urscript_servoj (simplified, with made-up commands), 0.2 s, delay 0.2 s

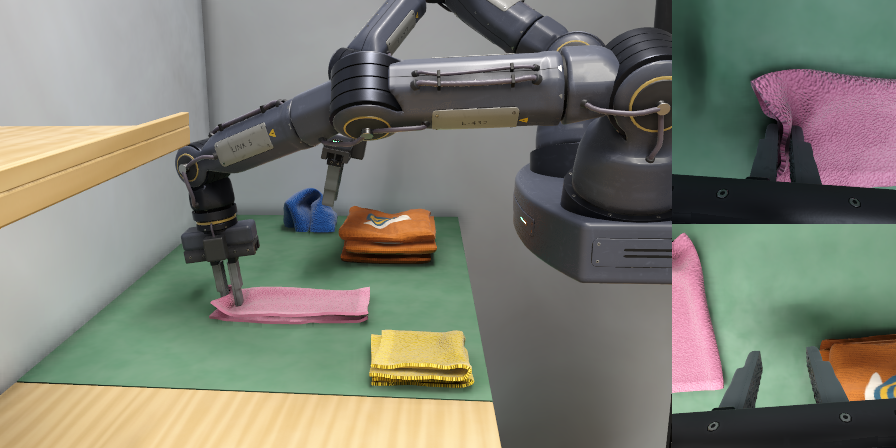R joints 15 49 37 106 106 -51 -114, 491 -120 926, 20 0 -98, -1 -100 0, 41. L joints 0 92 34 32 -55 77 -61, 631 62 796, -13 -1 -99, -99 -5 13, 9. Torso joints 585. Base. Camera 335 1107 1192, 11 -96 -25, -99 -11 -2
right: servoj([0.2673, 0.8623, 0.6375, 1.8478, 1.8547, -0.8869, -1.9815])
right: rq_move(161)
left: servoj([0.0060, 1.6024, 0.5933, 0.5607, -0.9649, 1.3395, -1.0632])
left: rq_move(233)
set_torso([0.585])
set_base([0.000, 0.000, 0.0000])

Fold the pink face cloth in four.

right: servoj([0.2673, 0.8618, 0.6380, 1.8476, 1.8556, -0.8875, -1.9820])
left: servoj([0.0157, 1.5931, 0.5897, 0.5935, -0.9668, 1.3261, -1.0491])
left: rq_move(245)
set_base([0.000, 0.000, 0.0004])
